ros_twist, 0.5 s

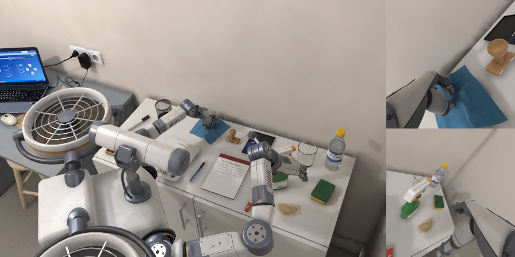R 531 8 232, 0 0 -100, 100 0 0, 96, tips 15 -12 123, 21 106 124, 4 106 125, -13 107 122, -28 104 102. L 426 569 14, 0 2 -100, -87 -50 -1, 11, tips 15 -35 123, 24 -61 125, 6 -62 125, -10 -40 64, -21 -39 58. Camera 95 -703 1303, 14 70 -70, 95 -29 -10

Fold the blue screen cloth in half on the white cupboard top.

right_twist: {linear: {x: 0.000, y: 0.000, z: 0.000}, angular: {x: 0.00, y: 0.00, z: 0.00}}
right_gripper: {position: 0.096}
right_thumb: {thumb_x: 0.000, thumb_y: 0.000, thumb_z: 0.000}
right_index: {index_x: 0.000, index_y: 0.000, index_z: 0.000}
right_middle: {middle_x: 0.000, middle_y: 0.000, middle_z: 0.000}
right_ring: {ring_x: 0.000, ring_y: 0.000, ring_z: 0.000}
right_little: {little_x: 0.000, little_y: 0.000, little_z: 0.000}
left_twist: {linear: {x: -0.007, y: -0.005, z: 0.009}, angular: {x: 0.00, y: 0.00, z: 0.00}}
left_gripper: {position: 0.039}
left_thumb: {thumb_x: 0.001, thumb_y: 0.025, thumb_z: 0.001}
left_index: {index_x: -0.001, index_y: -0.022, index_z: 0.000}
left_middle: {middle_x: 0.000, middle_y: -0.013, middle_z: 0.000}
left_ring: {ring_x: 0.000, ring_y: 0.000, ring_z: 0.000}
left_little: {little_x: 0.000, little_y: 0.000, little_z: 0.000}
